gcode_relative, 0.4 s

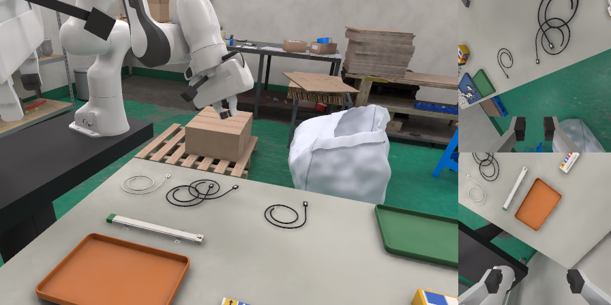R 522 -281 314, 3 7 -100, 64 -77 -4, 80. L 601 167 166, 45 -18 -87, -78 40 -49, 22. Camera 842 -511 420, -29 85 -45, 93 35 6

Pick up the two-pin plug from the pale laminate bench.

T1 G91 G1 X0.0 Y-0.1 Z0.0
T2 G91 G1 X44.6 Y-29.6 Z-64.1 A-8.1 B20.2 C-2.6 S22.0
